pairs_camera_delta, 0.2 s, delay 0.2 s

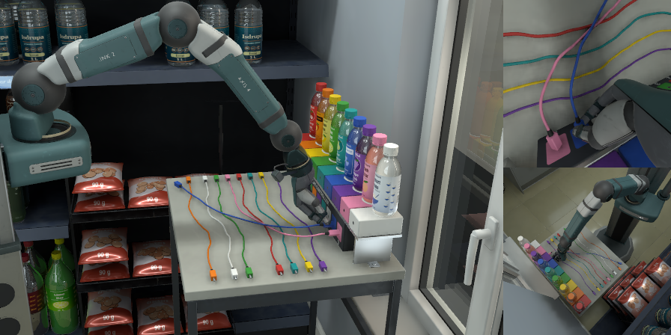R 181 132 1509, 65 74 -19, -21 41 89, 0, tips 18 38 124, 16 59 125, 7 45 62. Base. Camera 752, 1 -92 -39

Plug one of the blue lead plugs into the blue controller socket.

position x=+11 y=-2 z=-1 rotation rx=+0.0 ry=+0.2 rz=-0.6 grip=+1 thumb thumb_x=+1 thumb_y=+29 thumb_z=-15 index index_x=+5 index_y=-32 index_z=-17 middle middle_x=+0 middle_y=+0 middle_z=+0 | base forward=+0 left=+0 turn_left=+0.0
